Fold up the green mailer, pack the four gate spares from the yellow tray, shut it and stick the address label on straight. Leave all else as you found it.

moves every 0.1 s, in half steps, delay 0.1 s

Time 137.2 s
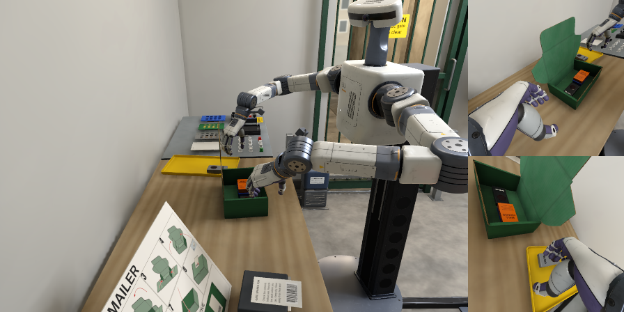C524 R496642584507600503433507426062t515508625i521585626m504585625r488585622l473588609e561589663 L522622460516591538591501459054t515488624i521418626m504418626r487418621l472416609e612576402

R446518488489450491500
R442516480489450491500
R438516475489448491500
R443514476491452493500
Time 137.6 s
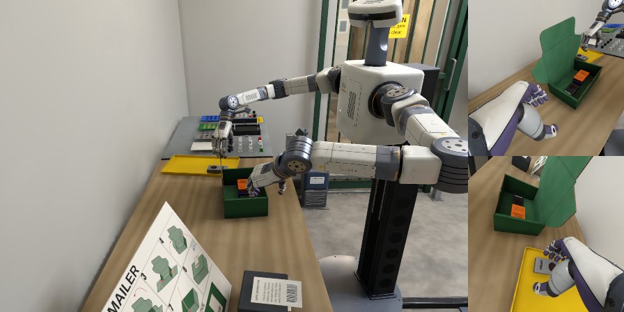C524 R485645582513599498463503407062t515508625i521585626m504585625r488585622l473588609e550594650 L522622460516591538591501459054t515488624i521418626m504418626r487418621l472416609e612576402

R459512481494466495500
R477506490497480498500
hold
R499500502
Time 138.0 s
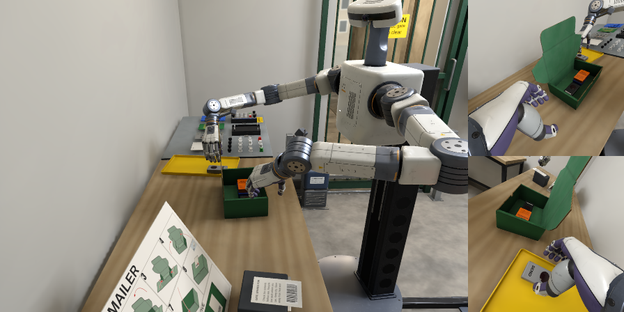C524 R478647578517598497484500401062t515508625i521585626m504585625r488585622l473588609e543595639 L522622460517591538591501459054t515488624i521418626m504418626r487418621l472416609e612576402

hold
hold
R499504502
R499526502e498504496
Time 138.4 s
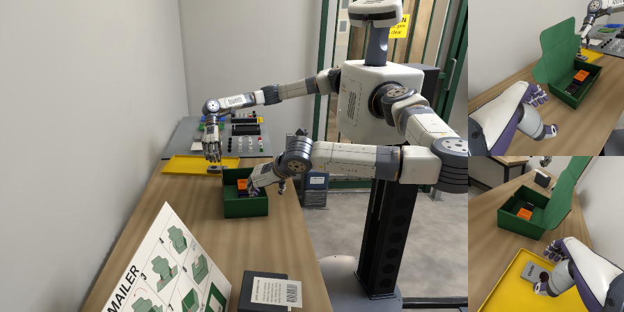C524 R478647579517599497484500401062t515508625i521585626m504585625r488585622l473588609e543595639 L522622460516591538591501459054t515488624i521418626m504418626r487418621l472416609e612576402

R499548504
R500556503
R500550503500498500500
R500542500
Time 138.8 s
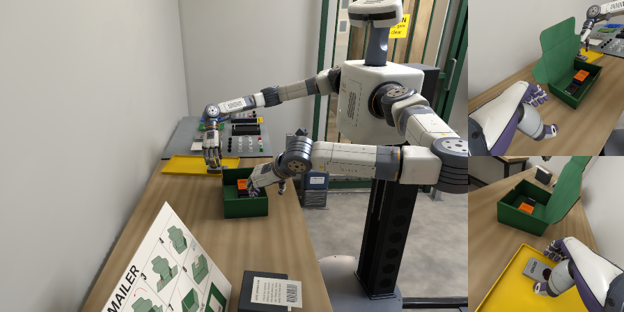C524 R478656579517598497484500401062t515508625i521585626m504585625r488585622l473588609e543599637 L522622460516591538591501459054t515488624i521418626m504418626r487418621l472416609e612576402

R500538500500500500500
R500524500
R500510500
hold
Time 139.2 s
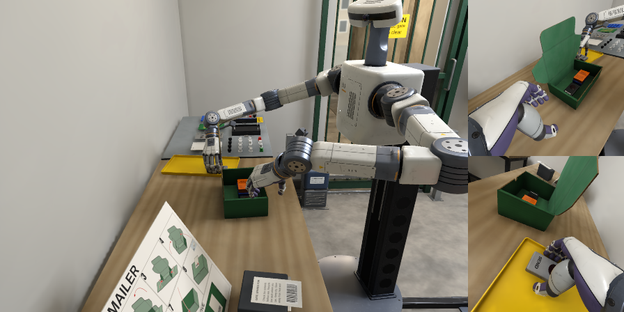C524 R478662579517598497484500401062t515508625i521585626m504585625r488585622l473588609e544601636 L522622460516591538591501459054t515488624i521418626m504418626r487418621l472416609e612576402

hold
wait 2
Rt500504500i500496500m500495500r500495500l500496500
hold
Ri500496500m500495500r500495500l500496500
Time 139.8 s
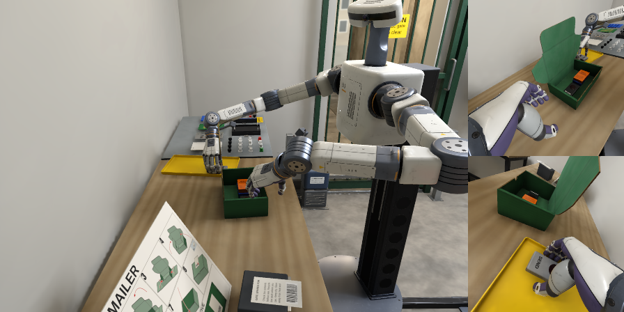C524 R478662579517598497484500401058t515509625i521583626m504583625r488583622l473586610e544601636 L522622460516591538591501459054t515488624i521418626m504418626r487418621l472416609e612576402

Rt500504500i500495500m500495500r500495500l500496500
Rt500504500i500495500m500495500r500495500
Ri500495500m500495500r500495500l500496500
Rt500504500i500494500m500495500r500495500l500497500
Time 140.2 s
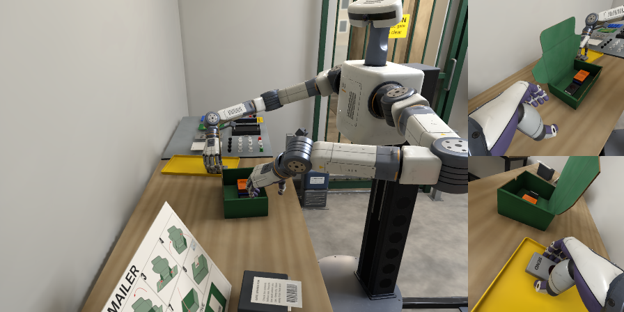C524 R478662579517598497484500401048t515514625i521577626m504577625r488577622l473581610e544601636 L522622460516591538591501459054t515488624i521418626m504418626r487418621l472416609e612576402

Rt500504500i500494500m500495500r500495500l499497500
Rt500501500i500499500m500499500r500494500l499496500
Rt500507499i500497499m500499499r500499500l500493500
Rt500514498i499495499m500498499r500499500
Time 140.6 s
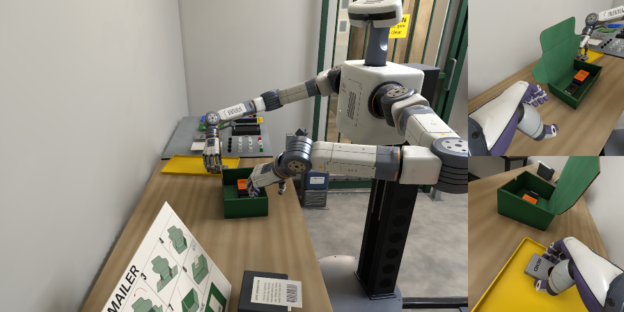C524 R478662579517598497484500401046t516513625i521574626m504574626r488572622l472576609e544601636 L522622460516591538591501459054t515488624i521418626m504418626r487418621l472416609e612576402

Rt500519497i499492498m500496499r500498499
R500498500t500517497
R500488500t500518497i500490498m500494499l500497500
R500472500
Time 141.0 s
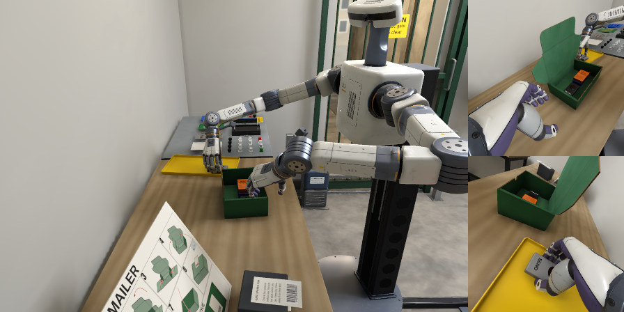C524 R478662579517598497484500401043t516516624i521574625m504574625r487573622l473572610e544601636 L522622460516591538591501459054t515488624i521418626m504418626r487418621l472416609e612576402

R500444500l500499500
R503422502500504500500t499517497e504466528
R521414516500516500500e522460560
R539426531500532500500e546464587
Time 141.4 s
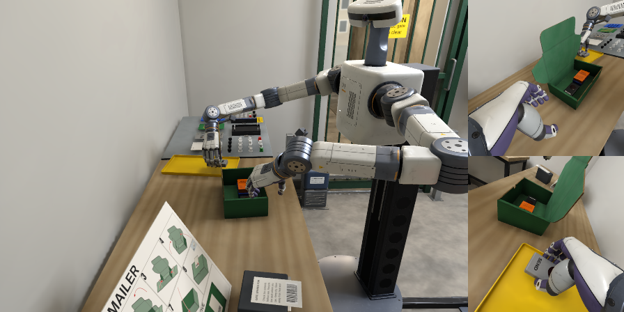C524 R478650579517599497482500402043t516515625i521574625m504573625r487573622l472571610e545595642 L522622460516591539591501459054t515488624i521418626m504418626r487418621l472416609e612576402

R557452544500544500500
R564474548498550499500
R568486546498552499500
R566486539498552499500
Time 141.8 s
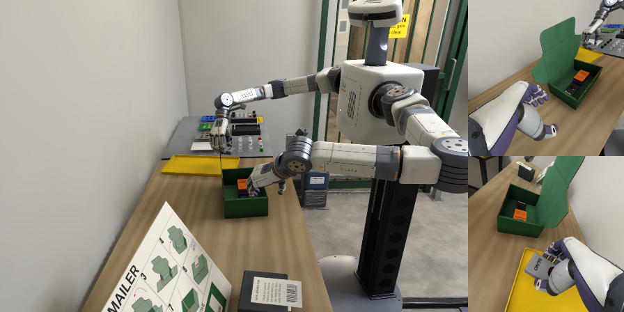C524 R490642588515599492453500412043t516515625i521574625m504573625r487573622l472571610e561590662 L522622460516591539591501459054t515488624i521418626m504418626r487418621l472416609e612576402

R558488517500552500500
R546490493501552498500t498518497
R530488455500552497500
R516488427498552499500
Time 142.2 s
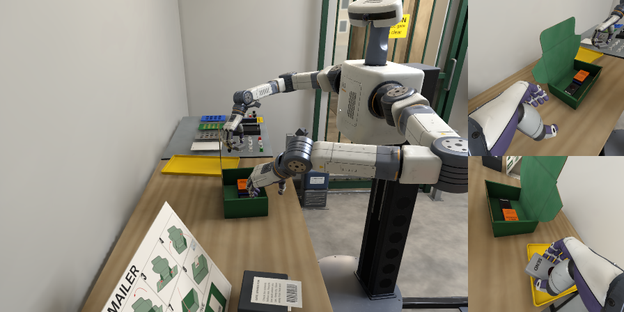C524 R500639590511599488425501434043t516515625i521574625m504573625r487573622l472571610e570586670 L522622460516591539591501459054t515488624i521418626m504418626r487418621l472416609e612576402

R509488403498554499500
R506490391500552500500e430528440
R505490380500546500500e416532422
R505494377500536500500
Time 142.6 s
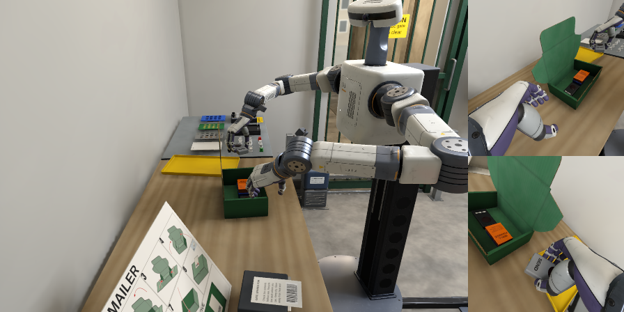C524 R502637570507599484407501464043t515515625i521574625m504573625r487573622l472572610e558591659 L522622460517591538591501459054t515488624i521418626m504418626r487418621l472416609e612576402

R506500375500526500500
R507504377500518500500
R509506375500512500500
R509506375500512500500e445522379
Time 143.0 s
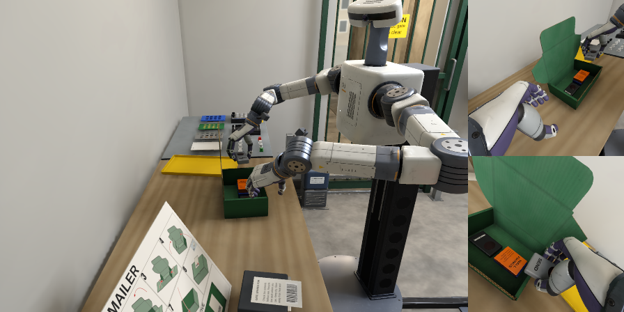C524 R503637545504598483402501480043t515515625i521574625m504573625r487573622l472572610e543599637 L522622460517591538591501459054t515488624i521418626m504418626r487418621l472416609e612576402

R509506378500512500500e455516376
R507504377499512502500e464512373
R507504377499510502500t498518497m501495499e475512372
R508504382500510500500e483506375
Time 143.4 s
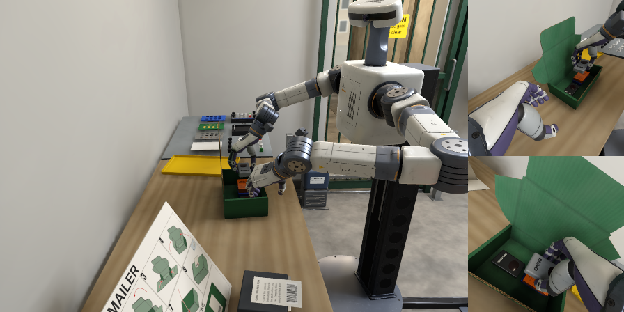C524 R505639520502598483401500488043t515515625i521574625m504573625r487573622l472572610e536602611 L522622460517591538591501459054t515488624i521418626m504418626r487418621l472416609e612576402

R506502414500508500500
R505502448
R503500480
hold
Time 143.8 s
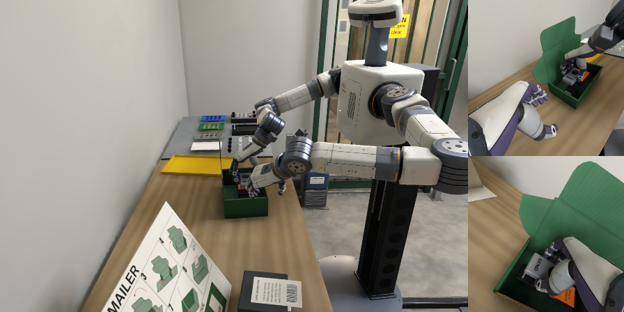C524 R506639504502598483400501493043t515515625i521573625m504573625r487573622l472572610e535602598 L522622460517591539591501459054t515488624i521418626m504418626r487418621l472416609e612576402

hold
R499500502
R500500500500502500500
hold
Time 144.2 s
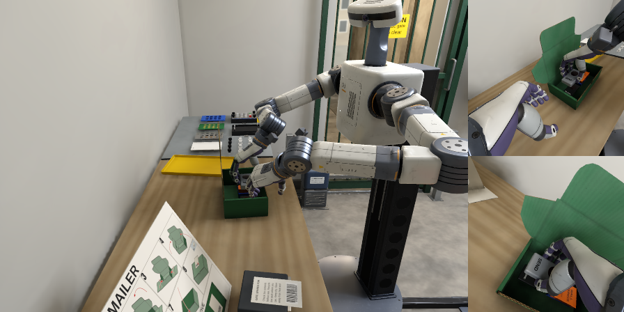C524 R506639504502598482400500493043t515515625i521573625m504573625r487573622l472572610e535602598 L522622460516591538591501459054t515488624i521418626m504418626r487418621l472416609e612576402

R500500500
R498516499
R498544496
R501566496502498501500
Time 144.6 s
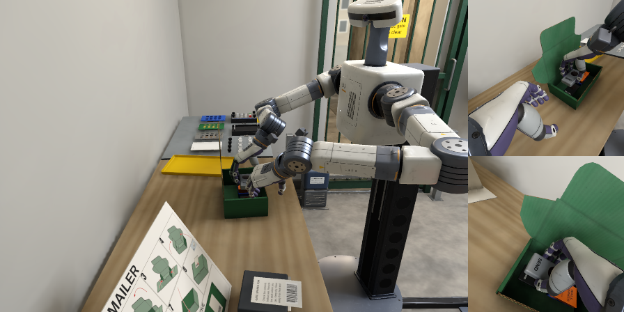C524 R506641504502598482400500494043t515515625i521573625m504573625r487573622l472572610e535604597 L522622460516591538591501459054t515488624i521418626m504418626r487418621l472416609e612576402

R500574497e513528500
R501564498e512522501
R500546500
R500526500
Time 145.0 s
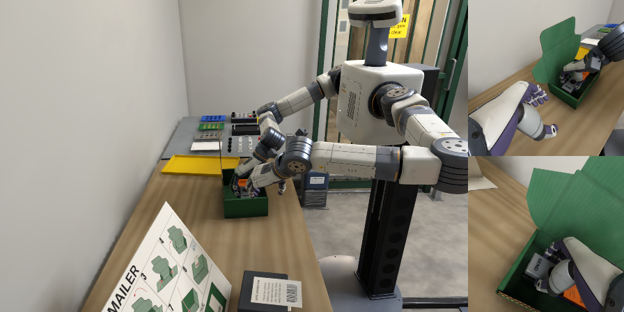C524 R506655504501599483400500493043t515515625i521573625m504573625r487573622l472572610e538609597 L522622460516591538591501459054t515488624i521418626m504418626r487418621l472416609e612576402

R500512500
hold
hold
hold
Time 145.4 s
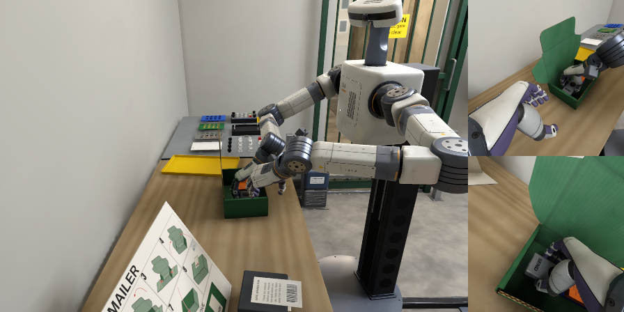C524 R506657504501599483400500493043t515515625i521573625m504573625r487573622l472572610e538610597 L522622460516591538591501459054t515488624i521418626m504418626r487418621l472416609e612576402

hold
hold
R500498500
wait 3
R500498500t499509499i500496499m500497499r500499500 L491492508506482482500
R500496500t501500500i500499500m500499500r500499500l500500501 L482482516513464464500
R500494500t500498500i500502500m500502500r500502500l500502500 L477478523516456457500
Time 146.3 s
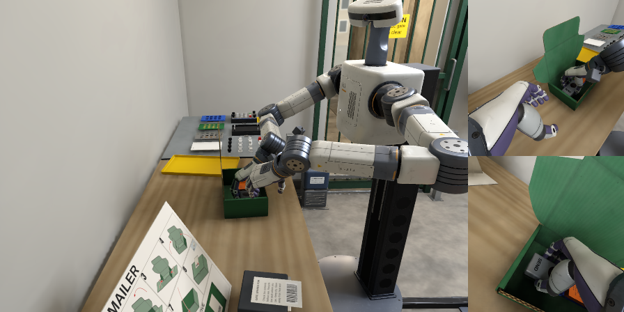C524 R506657504501599483400500493044t515514625i521574625m504573625r487573622l472572610e538610597 L521620462522587544595492470054t515488624i521418626m504418626r487418621l472416609e610577403

R500494500t500496500i500505500m500505500r500505500l500505500 L477480523517454455500
Rt500491500i500512500m500512500r500513500l500515499 L478480521517454455500
R500500500t500489500i500514500m500515500r500514500l500518499 L480478522516454454500
R500510500507500501500t500493500m500511500r500511500 L480480522516454454500
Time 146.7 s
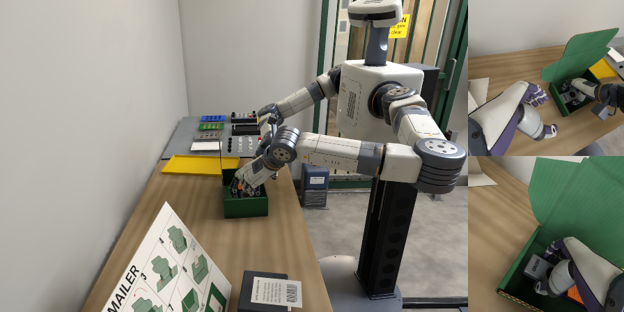C524 R506656504501599483400500493064t515506625i521585625m504584626r487584622l472586609e538610597 L517615467530572562593463498054t515488624i521418626m504418626r487418621l472416609e602577405

R500522503513500503500t500498500 L480480522517454455500
R502526501516500502500i500501500 L481480521517454455500
R500526503515502504500 L483478522517456455500
R500522500510500503500t500501500 L483480525517456455500
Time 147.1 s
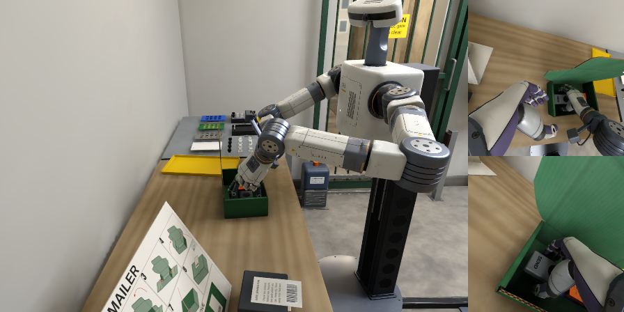C524 R506660504499600492400499493071t515504625i521589625m504590626r487589622l473591608e538610593 L513611472528554579574435518054t515488624i521418626m504418626r487418621l472416609e595577407

R500522500 L483480525517454455500e473488509
R499520502 L484480523516454454500
R500518503e501502498 L484478523516454454500
R502514501 L484478523517454455500
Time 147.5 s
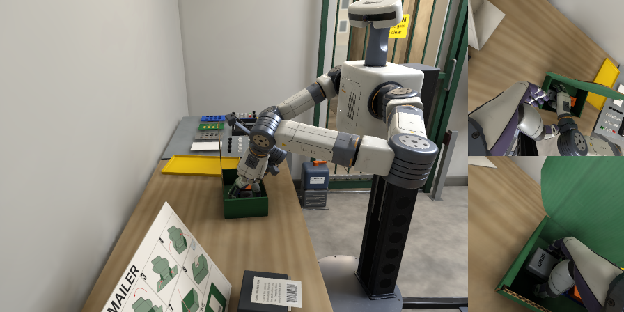C524 R506663504499600494400498493071t515504625i521589625m504589625r487589622l473591608e539611592 L509606478515537592542414528054t515488624i521418626m504418626r487418621l472416609e590575409

L484480523517454455500
L483482525517456455500
L482480526518454454500
L483478525517454455500
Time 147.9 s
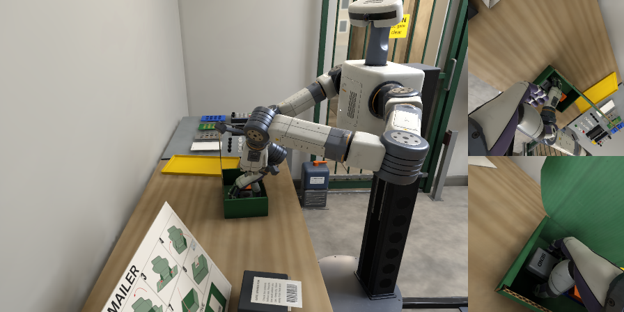C524 R506663504499600494400498493071t515504625i521589625m504590625r487589622l473591608e539610592 L506601483494524597504403525054t515488624i521418626m504418626r487418621l472416609e586574410

L483478525516454454500
L483478525516456454500
L485478526517456455500
L488484519513468467500
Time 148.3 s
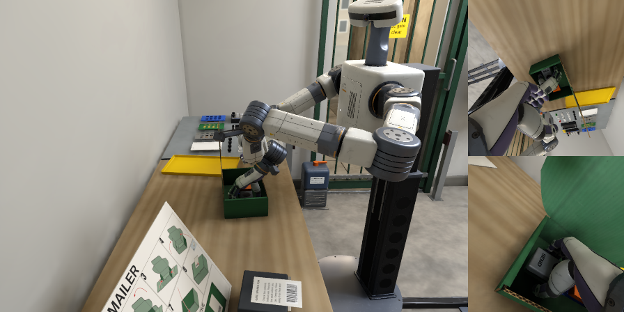C524 R506663504499600494400498493071t515504625i521589625m504590625r487589622l473591608e539610592 L502596488471519594468406509054t515488624i521418626m504418626r487418621l472416609e582573412

Rt501501499 L493490509508480481500
L495498504503492492500
Rt501502500m500499501 L497500500
hold
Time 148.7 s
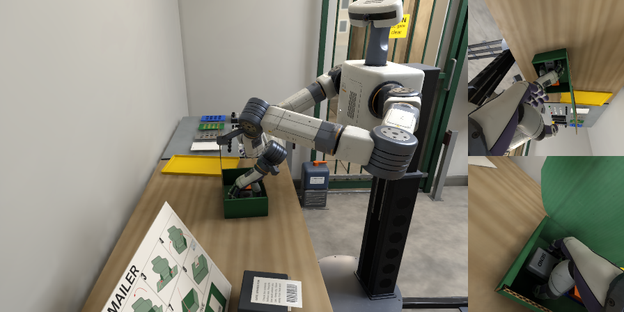C524 R506663504498600494400498493071t515504624i521589625m504590625r487589622l473591608e539610592 L501595490464519591459409503054t515488624i521418626m504418626r487418621l472416609e582573412

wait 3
L494502498
hold
Rt501503501
L498502499
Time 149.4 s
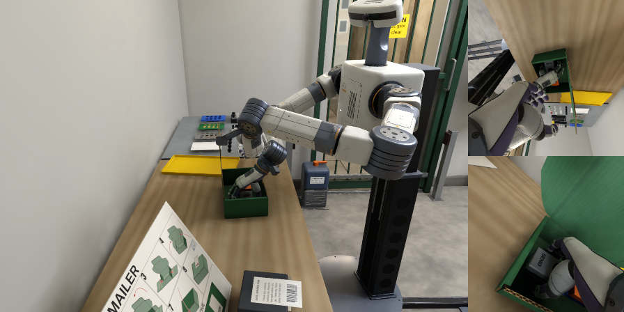C524 R506663504498600494400498493070t515504625i521589625m504590625r487589622l473591608e539610592 L501595489464519591460409503054t515488624i521418626m504418626r487418621l472416609e582573413

Rm501499500
hold
L485504503
L460508512501498498500
L441510520
L434510522498498499500
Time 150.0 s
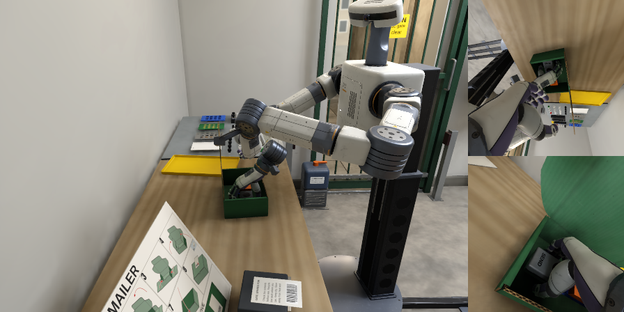C524 R506663504499600494400498493070t515504625i521589625m504590625r487589622l473591608e539610592 L496595491464518591459409502054t515488624i521418626m504418626r487418621l472416609e576574416

L444518517
Rt501503500m500499501 L464530510499498502500e479502517
L483542502500498503500
L496542499
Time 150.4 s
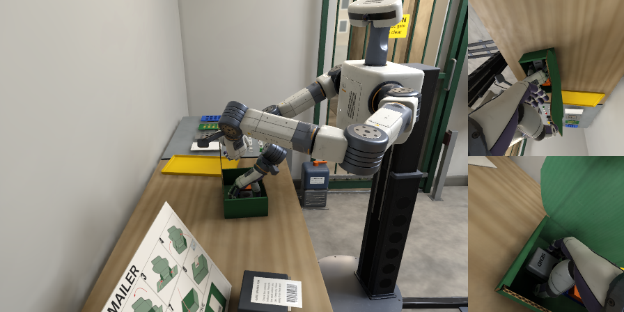C524 R506663504499600494400498493070t515504625i521589625m504589625r487589622l473591608e539610592 L487600494463519591459409503054t515488624i521418626m504418626r487418621l472416609e570574420

L503540500499500514500
L510526500497500536500
L516514499496502550500
L518510499495504555500
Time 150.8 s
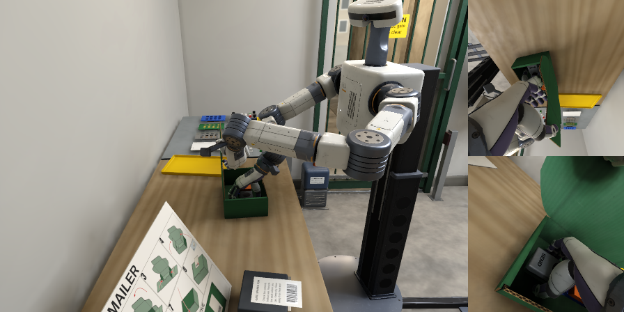C524 R506663504498600494400498493070t515504624i521589625m504589625r487589622l473591608e539610592 L488606495460514591475403504055t516489624i521418626m504418626r487418621l472416609e577578416

Rm499499500 L517514498494506556500
L514518498494508556500
R499514502 L511524499493508558500t496497500i502500500
L511530499493510558500t495496500
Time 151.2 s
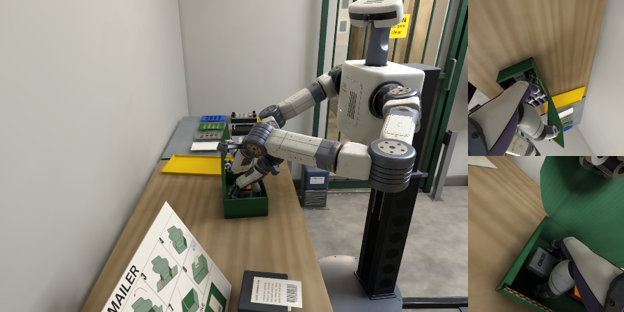C524 R506663504498600494400498493070t515505624i521589625m504590625r487589622l473591608e539610592 L492607495462502592513401508056t519491624i519421625m504418626r487418621l472416609e587583411

L511540499491510554500t494495500i503497500
L508550499490510548500t494494500i503495500
L504556498494506534500t494492500i502494500e520526498
Rm500498501 L498560499t498495500i500502500m500501500r500508500l500508500
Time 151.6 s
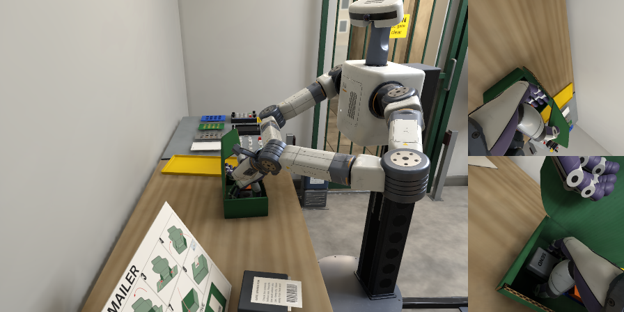C524 R506663504499600494400498492070t515505624i521589625m504590625r487589622l473591608e539610592 L495614495469495595547413511057t516492625i522421625m504418626r487418621l472416609e593588409

Rt502502500 L493562499501498493500t499491499i499506499m500503499
L488562499506494472500t501484499i499510499m500504499
L488550499507494468500t501480498i499509499m500504499
Lt500496500i500493501m500498501r500493500l500493500
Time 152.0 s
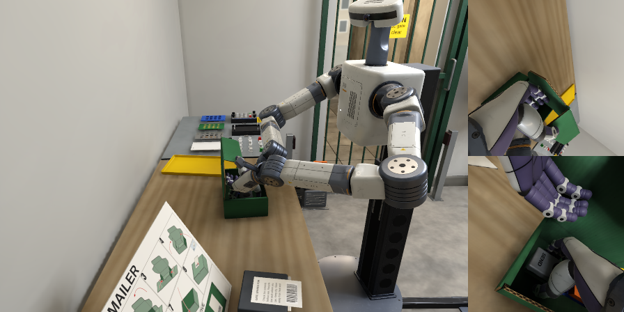C524 R506663504498600494400498493070t515504624i521589625m504589625r487589622l473591608e539610592 L495624495467495594541409510049t515489624i521428625m504422625r487426621l472424609e591591411

R499514502501502498500m500498500 L498506486497500500500t499500500
L507486468494504521500
L515476451494506528500
Rt502504501 L523480442494506524500
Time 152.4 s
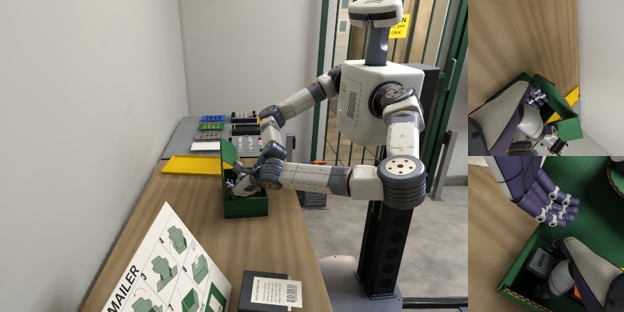C524 R506663504498600495400498493071t515503624i521589625m504589625r487589622l473591608e539610592 L496624492468495595545412511055t515490625i521419626m504419626r487419621l472417610e595591409

Rm500499501 L520488429494508518500
L511498415488512516500
L502506403482516516500
Rm499499500 L499508400479516517500t500501500
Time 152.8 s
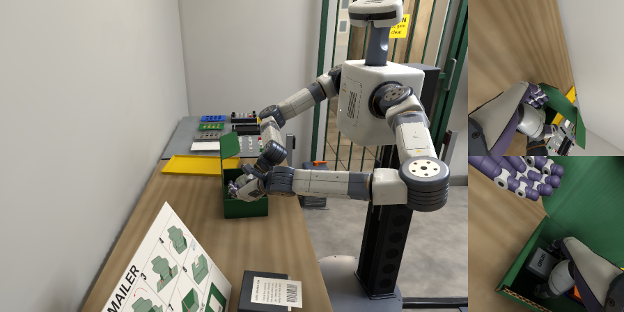C524 R506663504498600495400498493070t515504625i521589625m504589625r487589622l473591608e539610592 L499622477475498597557419514053t515487625i521419626m504419626r487419621l473417609e604590406

Rt502504500 L499506420485514513500
L498504458492508507500
L497502490
hold
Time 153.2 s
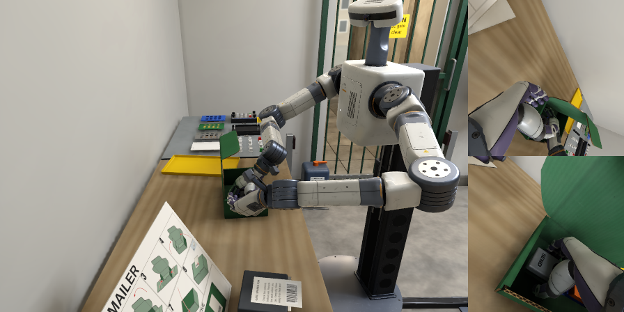C524 R506663504499600495400498493071t515504624i521589625m504589625r487589622l473591608e539610592 L500623464482505598565425516054t515488625i521419626m504419626r487419621l473417609e605590406

Rm500500501
Rt502505501
hold
R499512502501500496500 L486504499488508509500t500508500i500492500m500491500r500491500l500494500e485498503
R499510502501500488500 L466510501472522524500e460506512
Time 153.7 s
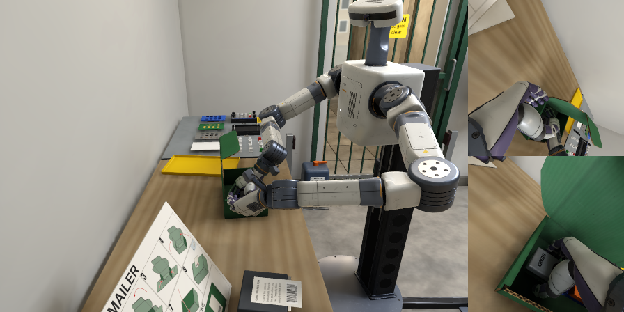C524 R506663504499600495400498493070t515504625i521589625m504589625r487589622l473591608e539610592 L500623464483506598565426516054t515488625i521419626m504419626r487418621l472416610e605590406

R496508502501502483500 L448512502457536535500r500493500
R496506502500502480500t500498499m499499501 L442516506452540539500l500497499
R496506502502500478500t499497499 L442514506452540539500
R499506502502500478500t499496499 L445514505454540540500
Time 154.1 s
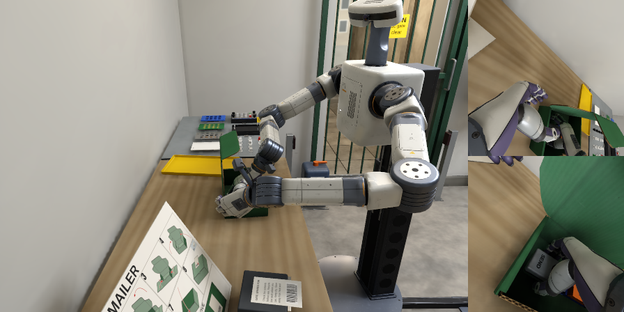C524 R505663504508600495401507493067t516507625i521589625m504589625r487589622l473591608e538609591 L491626464501532595584448516070t515496625i521411626m504410626r487410622l472410609e592593411

R500506503502502481500t499498500 L447512507452540542500
R503508502500502487500 L448512508452540542500
Rm500500501 L450512509452538539500
L450514509452538539500
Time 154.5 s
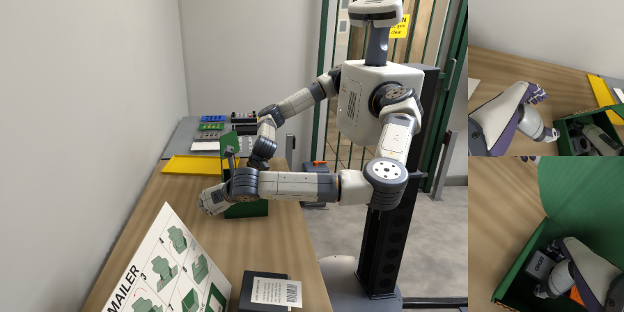C524 R505662504516599496401516494070t515504624i521589625m504590625r487589622l473592608e538608590 L481630465512563577597478502070t515496625i521411626m504410626r487410622l472408608e579595418

L457512520463532532500
L471508538479516517500
Rm499499502 L482504552494504505500
L492500559e484496511
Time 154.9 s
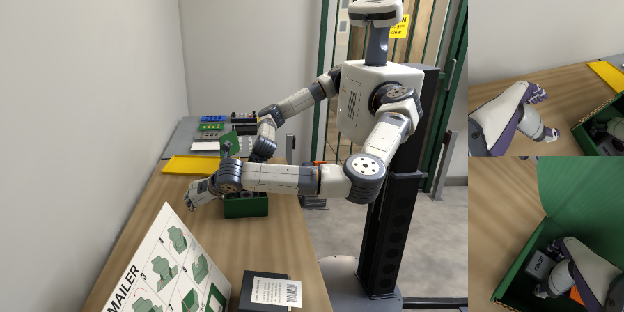C524 R505662504516599496401516494070t515504624i521589625m504590625r487589622l473592608e538608590 L474632470512580559599494488070t515496625i521411626m504410626r487410622l472408608e572595424

Rm499498502 L506500548
L528502529499500502500
L544504512497500500500
R503512502501500496500 L552504508496500499500
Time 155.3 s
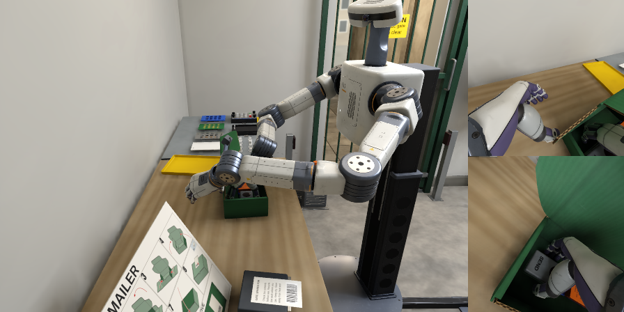C524 R505662504516599496401515494070t515504624i521589625m504590626r487589622l473592608e538608590 L476632478511580558599495488069t515495625i521411626m504410626r487410622l472408608e575594421

L549504515496500499500
L543504526496500499500
L536504535494500501500t502504500
Rm500503501 L527500544494500501500t504505500
